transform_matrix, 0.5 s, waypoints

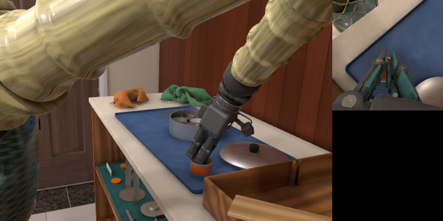R 548 -170 59, -19 38 -91, 91 42 -1, 8. Camera 67 -747 386, 53 80 -28, 84 -54 3
matrix: -0.377 0.906 -0.191 0.548 0.823 0.422 0.379 -0.170 0.424 -0.014 -0.906 0.059; gripper: 0.008

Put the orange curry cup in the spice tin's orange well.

matrix: -0.378 0.906 -0.190 0.548 0.823 0.423 0.379 -0.170 0.424 -0.014 -0.906 0.070; gripper: 0.025
